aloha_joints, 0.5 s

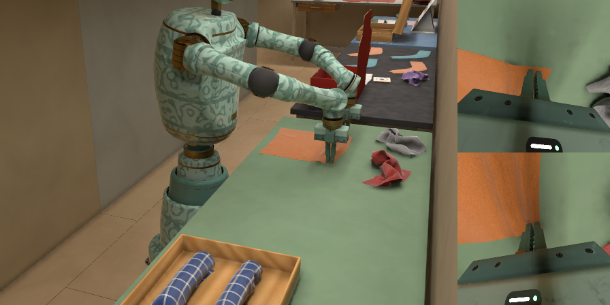R joints 92 24 -105 76 -117 83 -61, 559 -141 813, 1 0 -100, 100 0 1, 4. L joints 86 21 -95 71 108 -91 -13, 568 129 813, 0 0 -100, 100 -2 0, 4. Torso joints 289. Base. Camera 803 -1813 1512, -32 87 -38, 94 35 0
[1.499, 0.374, -1.666, 1.239, 1.888, -1.582, -0.230, 0.04, 1.597, 0.414, -1.837, 1.320, -2.041, 1.448, -1.057, 0.04, 0.289, 0.000, 0.000, 0.000]

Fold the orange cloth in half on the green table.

[1.497, 0.376, -1.668, 1.244, 1.885, -1.580, -0.227, 0.00, 1.596, 0.409, -1.842, 1.315, -2.043, 1.452, -1.058, 0.00, 0.288, 0.000, 0.000, 0.000]
